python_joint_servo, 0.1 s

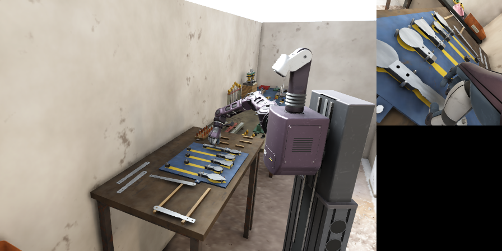R joints 72 100 -107 66 147 -71 -118, 237 -555 850, 1 -3 -100, 48 88 -2, 21, tips 14 16 90, 14 62 91, 5 37 62, -8 35 53, -19 34 47. Torso joints 645. Base. Camera 452 850 1462, -3 -95 -32, -100 3 1
arm.servo_j([1.250, 1.751, -1.871, 1.160, 2.559, -1.231, -2.051])
arm.gripper.move(0.021)
arm.move_thumb(0.014, 0.016, 0.090)
arm.move_index(0.014, 0.062, 0.091)
arm.move_middle(0.005, 0.037, 0.062)
arm.move_ring(-0.008, 0.035, 0.053)
arm.move_little(-0.019, 0.034, 0.047)
torso.move(0.645)
base.move(0.000, 0.000, 0.000)

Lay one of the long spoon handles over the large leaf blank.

arm.servo_j([1.258, 1.777, -1.750, 1.233, 2.466, -1.258, -1.916])
arm.move_index(0.014, 0.062, 0.092)
arm.move_ring(-0.009, 0.035, 0.053)
arm.move_little(-0.018, 0.034, 0.048)
